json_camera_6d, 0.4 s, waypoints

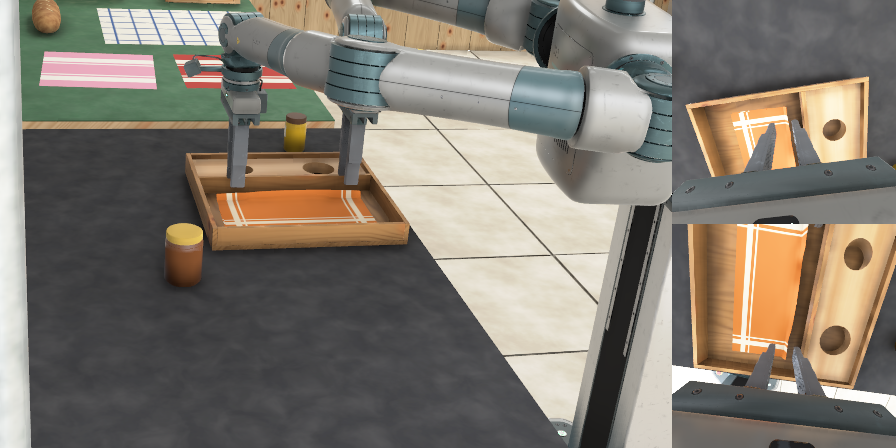R 22 -92 2043, -9 91 41, -25 -42 87, 33. L -178 -86 1988, -9 91 42, -25 -42 87, 30. Base. Camera 835, 9 -90 -42
{"right": {"position": [0.022, -0.092, 2.043], "rotation": [-0.963, 0.023, -0.269, -0.254, -0.425, 0.869], "gripper": 0.033}, "left": {"position": [-0.178, -0.086, 1.988], "rotation": [-0.965, 0.023, -0.263, -0.248, -0.424, 0.871], "gripper": 0.030}, "base": [0.000, 0.000, 0.000]}

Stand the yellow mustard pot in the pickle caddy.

{"right": {"position": [0.008, -0.174, 2.072], "rotation": [-0.963, 0.023, -0.270, -0.253, -0.431, 0.866], "gripper": 0.048}, "left": {"position": [-0.181, -0.128, 1.913], "rotation": [-0.966, 0.025, -0.258, -0.244, -0.431, 0.869], "gripper": 0.048}, "base": [0.000, 0.000, 0.000]}
